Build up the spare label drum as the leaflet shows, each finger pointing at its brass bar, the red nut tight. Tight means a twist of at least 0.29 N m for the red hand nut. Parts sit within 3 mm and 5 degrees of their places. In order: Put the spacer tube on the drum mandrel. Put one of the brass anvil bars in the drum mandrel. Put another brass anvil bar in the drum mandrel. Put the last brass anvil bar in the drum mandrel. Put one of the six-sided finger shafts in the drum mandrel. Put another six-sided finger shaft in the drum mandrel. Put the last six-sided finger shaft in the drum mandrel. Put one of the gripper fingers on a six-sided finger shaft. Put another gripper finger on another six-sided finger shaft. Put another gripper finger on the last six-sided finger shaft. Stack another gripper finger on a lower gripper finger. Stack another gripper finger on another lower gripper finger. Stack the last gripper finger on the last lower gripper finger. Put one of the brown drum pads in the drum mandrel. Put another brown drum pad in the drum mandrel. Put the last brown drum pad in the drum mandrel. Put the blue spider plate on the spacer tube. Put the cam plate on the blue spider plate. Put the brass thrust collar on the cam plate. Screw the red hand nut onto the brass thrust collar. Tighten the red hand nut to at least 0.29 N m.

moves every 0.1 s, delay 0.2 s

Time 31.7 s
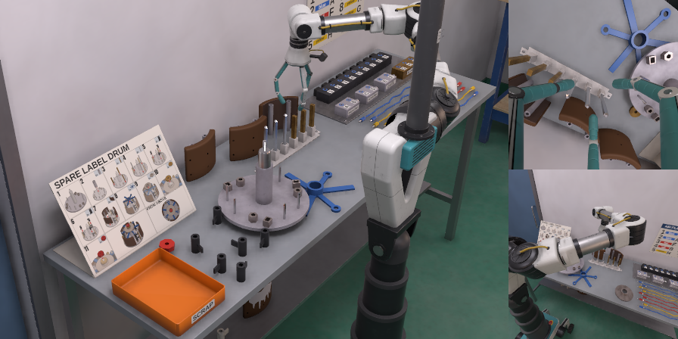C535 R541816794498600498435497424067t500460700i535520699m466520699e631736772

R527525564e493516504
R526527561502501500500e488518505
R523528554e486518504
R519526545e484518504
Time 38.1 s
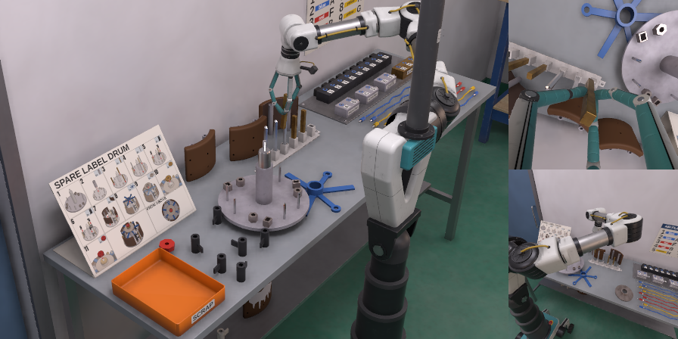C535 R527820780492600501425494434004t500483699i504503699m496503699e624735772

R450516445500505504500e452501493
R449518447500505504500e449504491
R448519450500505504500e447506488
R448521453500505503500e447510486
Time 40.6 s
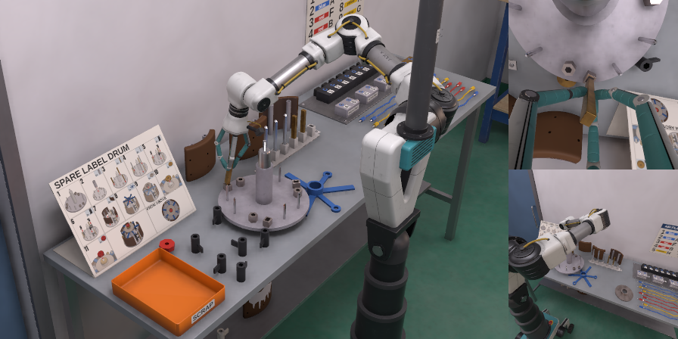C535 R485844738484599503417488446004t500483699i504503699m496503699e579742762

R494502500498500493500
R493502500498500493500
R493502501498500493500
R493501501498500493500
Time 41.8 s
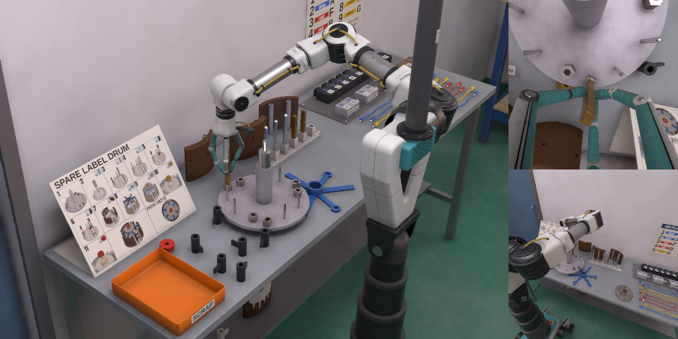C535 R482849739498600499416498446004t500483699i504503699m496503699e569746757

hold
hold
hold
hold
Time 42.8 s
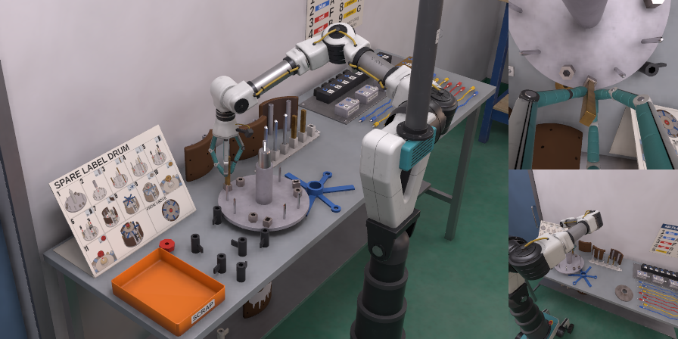C535 R482850739498600499416498446006t500482699i504503699m496503699e569746757

R500496499t500499500i501500500m499500500
R500491499t500498499i502501499m499501499
R500483498m498501499
R500471498t500492500i511506500m489506500
R501460498t500486501i518510500m482510501
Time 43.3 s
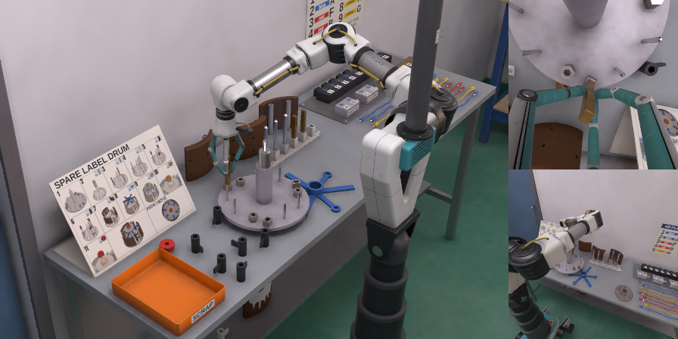C535 R482848739498600499416498446011t500480698i507504699m494504698e569745757

R501454499t500483501i520511500m480511501e507477499
R502454501t500490500i513507500
R509462509500499500500t500497500
R517471520500498499500t500502500
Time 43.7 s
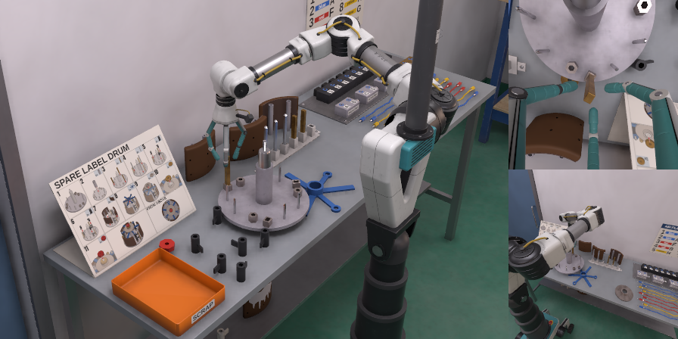C535 R482836739498600499416498446051t500463699i526515699m474515699e571740757

R529480537500496499500t500504500e533493517
R538487549500495499500e541497521
R545492556500495500500e546500523
R547495559500495500500e549504522
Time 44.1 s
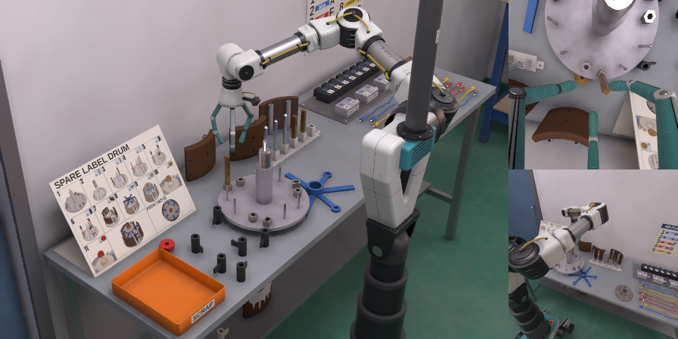C535 R491826750499600499418498443054t500466699i529517699m471517699e582734762

R548498560500495499500e547506519
R548500560500495499500e545509517
R547502560501494499500e543509514
R547503560501494500500e541510512
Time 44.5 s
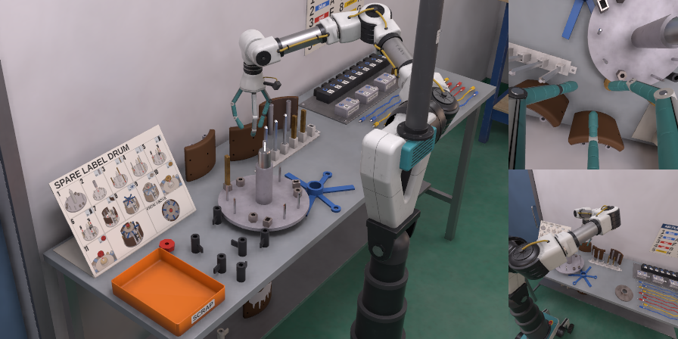C535 R507825771499600498422498438054t500466699i529517699m471517699e599736769

R547505560501494500500e539512510
R547505559501495499500e535513508
R547507559501495499500e531512506
R547508559501495499500e527513505
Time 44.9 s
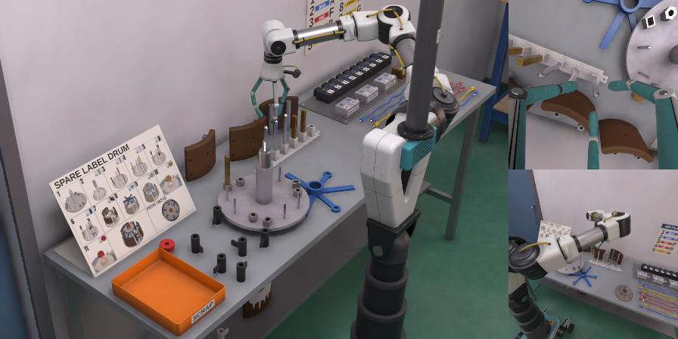C535 R521827790498600498426498433054t500466699i529517699m471517699e610738772

R547510559501495500500e523514505
R546512558501495500500e519515504
R541515551501495500500e513514503
R534516542501496499500
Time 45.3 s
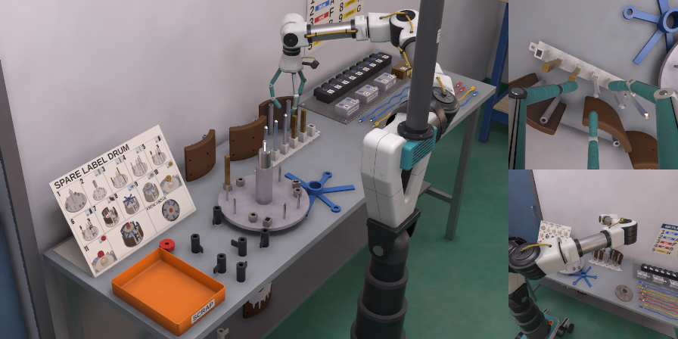C535 R538830811499600499430498429054t500466699i529517699m471517699e621742774

R522517527
R512516514
R504511504501499500500
hold
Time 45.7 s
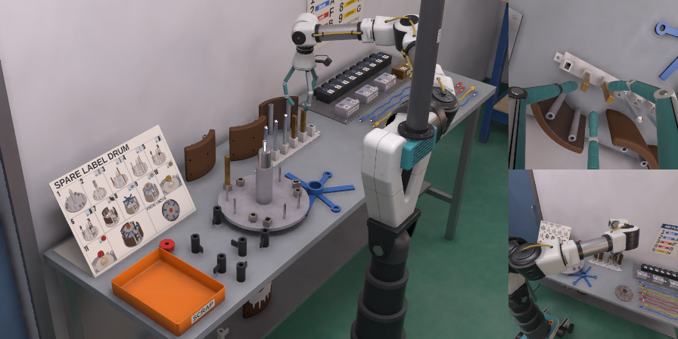C535 R549837826500600499433499426054t500466699i529517699m471517699e624747775

hold
hold
hold
hold
hold
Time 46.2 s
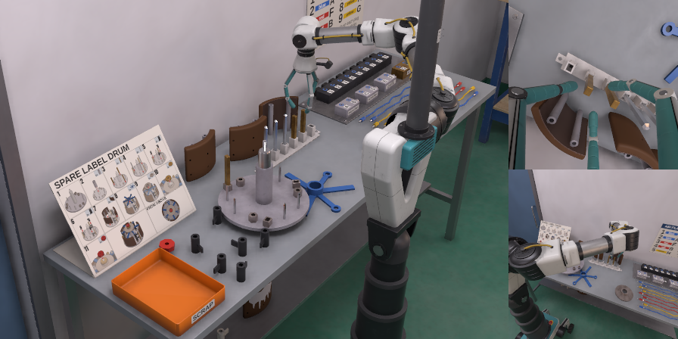C535 R549839827500600499434499425054t500466699i529517699m471517699e624748775

R500497498
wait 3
R499505499500499500500t500502500i498499500m502499500
R499513499500497500500t500504500i496498500m504497500
R499524499
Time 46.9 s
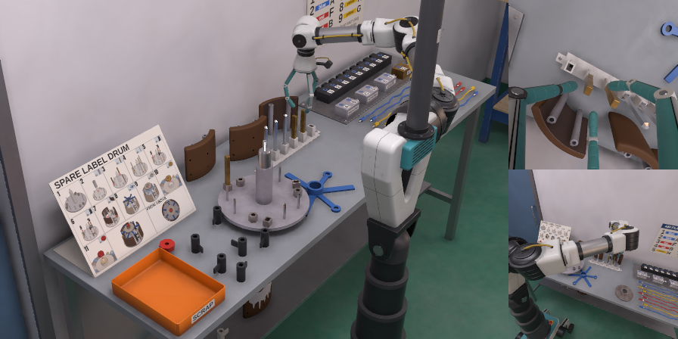C535 R549838826500600499434499425054t500466699i529517699m471517699e624748775

R500532499t500504500i496498500m504498500
R500536498t500504500i496498500m504498500e491516501
R500536498t500504500i496498500m504498500e491513501
R500530498t500504500i496498500m504498500
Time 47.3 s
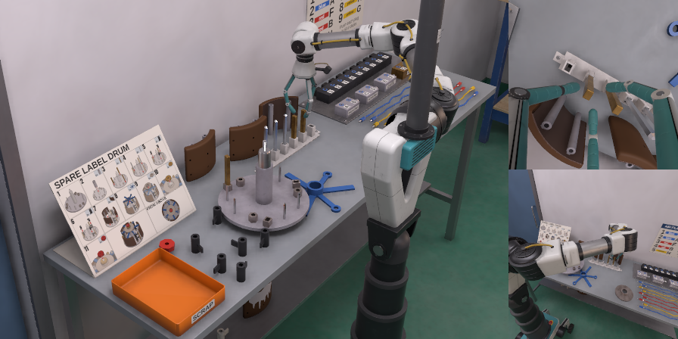C535 R549847827500600499436499423043t500471699i524514699m476514699e622753775

R501522498t500504500i496498500m504498500
Rt500504500i497498500m504498500
R501504498t500504500i497498500m504498500
Rt500504500i497498500m504498500
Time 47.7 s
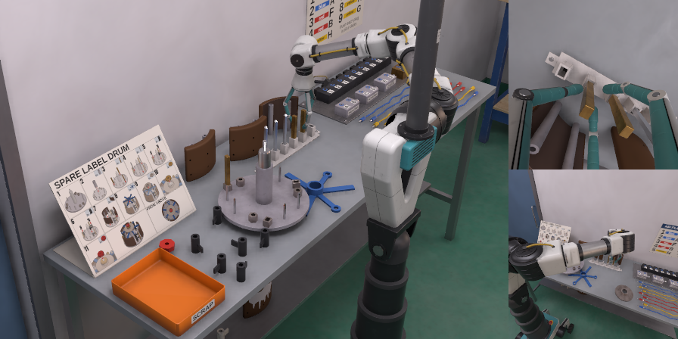C535 R549858827500600499436499423032t500477699i519511699m481511699e620755775

Rt500504500i497498500m504498500
Rt500504500i497498500m504497500
Rt500499500i497498500m504497500
Rt500498500i497498500m504497500
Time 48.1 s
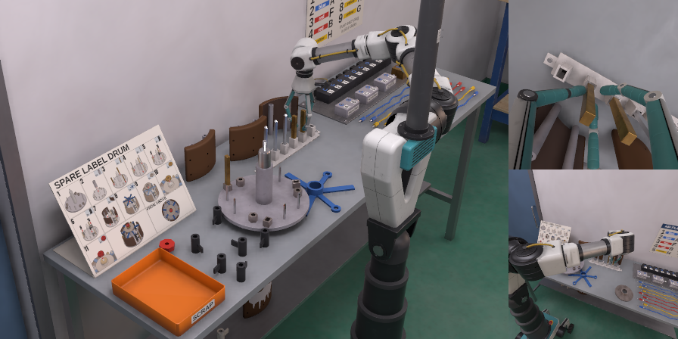C535 R549859827500600499436499423022t500481699i515509699m486508699e620756775

Ri497498500m504498500
Ri497498500m504498500
Ri497498500m504498500
Ri497498500m504498500
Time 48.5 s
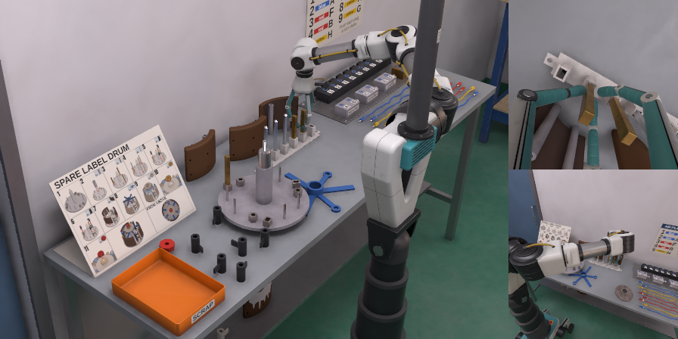C535 R549859827500600499436499423017t500479699i512507699m490505699e620756775

Ri497498500m504498500
Ri497498500m504498500
Ri497498500
Ri496498500
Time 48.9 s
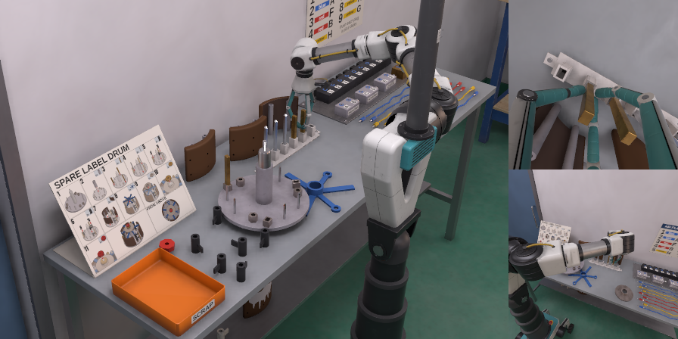C535 R549859827500600499436499423011t500479699i508505699m495503700e620756775

Ri496498500
Ri499500500
Rt500507498i491495496m510494495
Rt500514495i482490491m519489490
Rt500519493i476487487m525486486
Rt500518494
hold
Rm524486488
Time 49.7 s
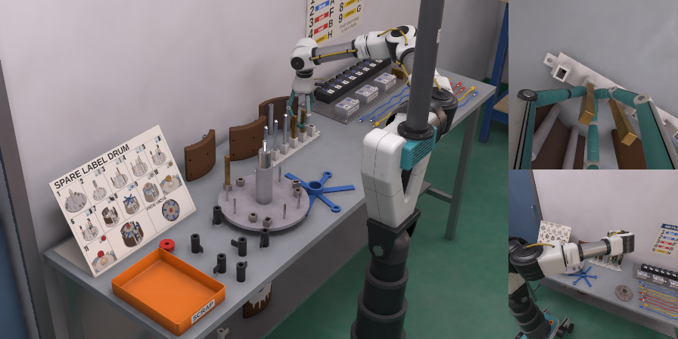C535 R549859827500600499436499423005t500482698i505502699m497502699e620756775

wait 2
R500489498
R500480498
R500466498
R501457496
R503455488500497500500m524486487
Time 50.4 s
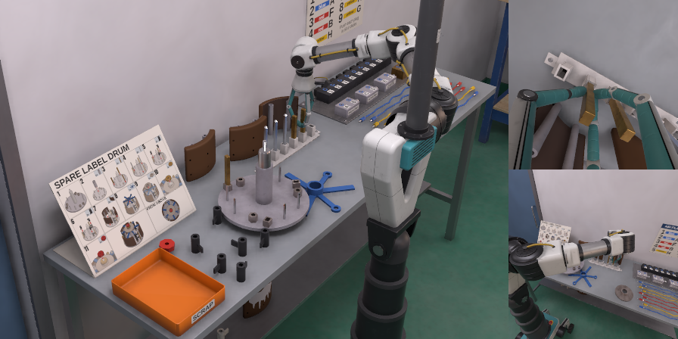C535 R549856827500600499436499423004t500482698i505502699m497502699e621755775

R507459476499494500500e521484498
R511466459498490499500e529486497
R514471444497487499500e534487496
R512478433496484499500
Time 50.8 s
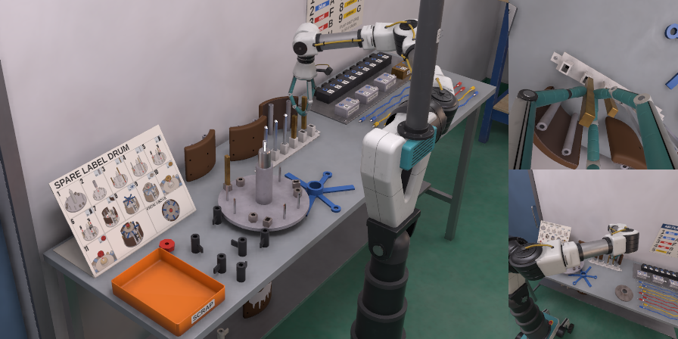C535 R550843824499600499438499422004t500482698i505502699m497502699e627750775

R509483427496482499500
R504488425496482498500
R499491424496481498500
R494495424495481498500e497496500
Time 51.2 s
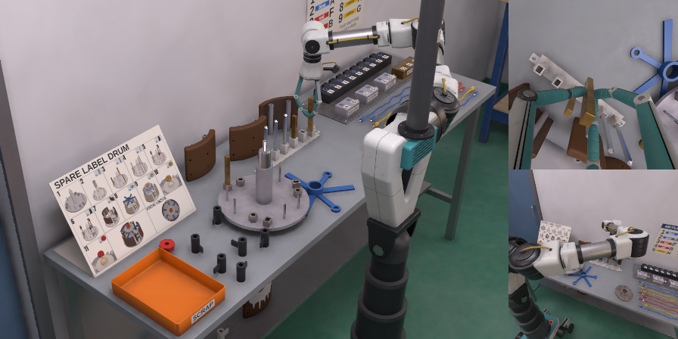C535 R554834800501600496455496411004t500482698i505502699m497502699e640746773

R489498424495481498500e488494501
R483500425495481497500e477492502
R479502426496482497500e467492502
R474505430496482497500e459493502
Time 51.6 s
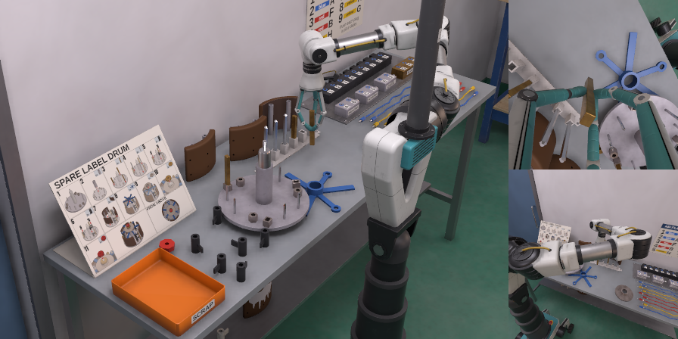C535 R552833774505600492476493403004t500482698i505502699m497502699e637744773

R472507435497484498500e455496501
R474511446497486498500e457499500
R480515459498490499500
R488516476498494500500
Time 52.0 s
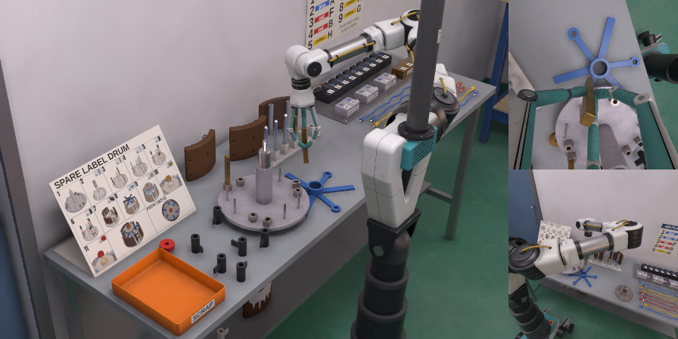C535 R545835752510599490494490401004t500482698i505502699m497502699e626742774

R495515489499497500500
R499509497
hold
hold
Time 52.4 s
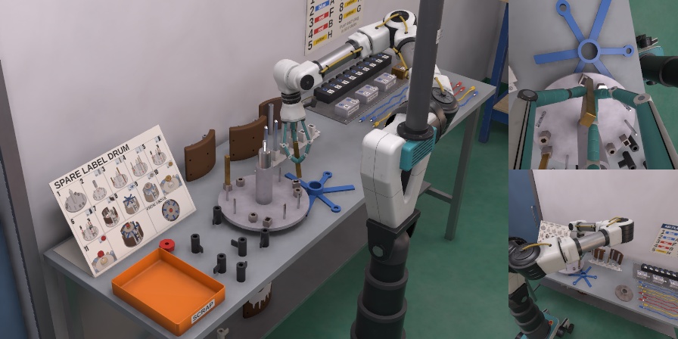C535 R539841742512599489504488401004t500482698i505502699m497502699e615743774

R500498498
hold
hold
R499500498500502500500
R498502498500503500500
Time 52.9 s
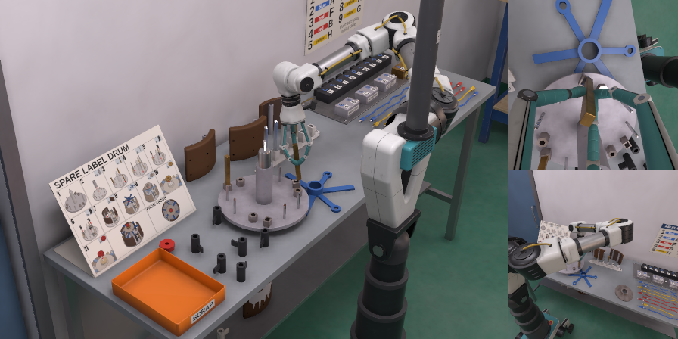C535 R539842742512599489504488401004t500482698i505502699m497502699e615744774

R497504499500504500500
R496504500501503500500
R496503501
R496502502
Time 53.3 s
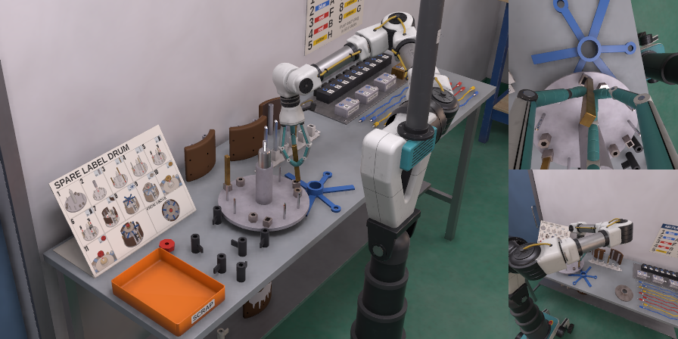C535 R538843742512599488500488401004t500482698i505502699m497502699e614744774

R496502503
R497502501501501502500
R501502498502500503500
R504502496503500505500
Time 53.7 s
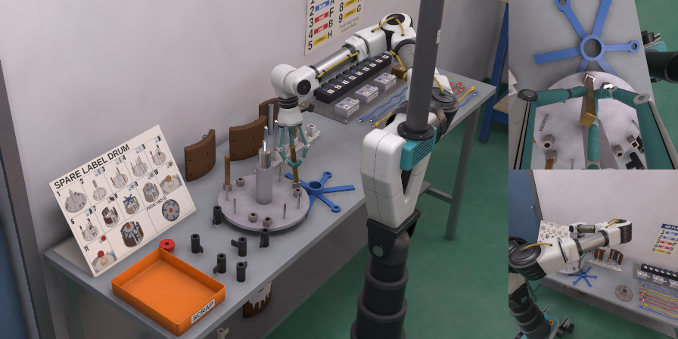C535 R537845743511599489500489401004t500482698i505502699m497502699e613745774

R506501495504500506500
R507501495504500507500
R507502494504500506500
R507502494503500506500
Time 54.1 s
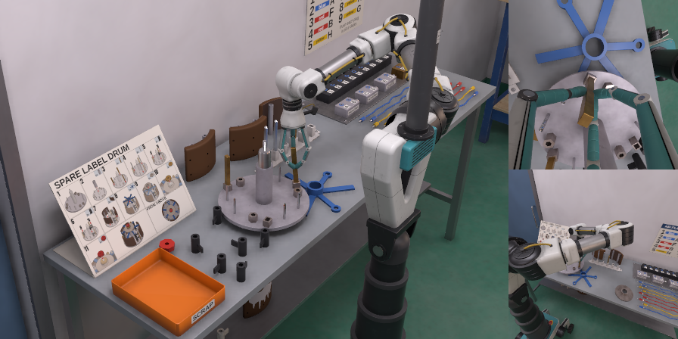C535 R538846742505600492500492400004t500482698i505502699m497502699e618746774

R505503495503500505500
R503503497e508502500
R501504497
R500504498
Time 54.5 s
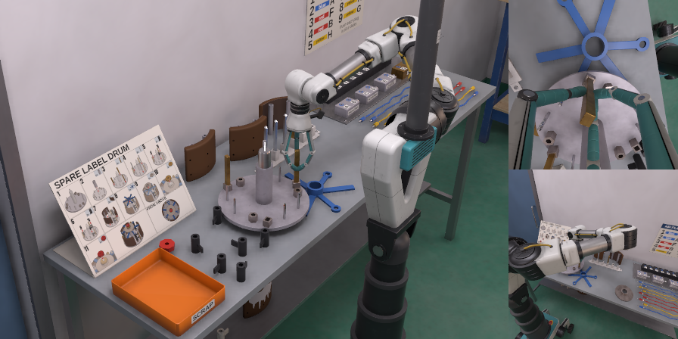C535 R540848741498600496500496400004t500482698i505502699m497502699e622748775

R500504498
R500504499
hold
R500501498
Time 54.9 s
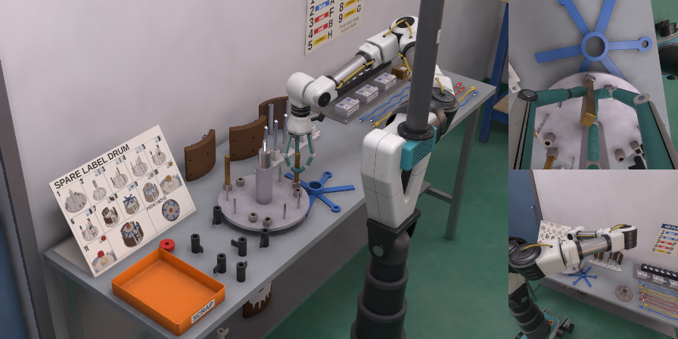C535 R540850741498600496500496400004t500482698i505502699m497502699e622748775

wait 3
Rt500512496i483491492m518489491
R500498499t500504499i494497498m506496498
Rt500499500i501500500m499500500
R500496499t500499500i501501500m499501500
R500492498t500499500i501501500m499501500
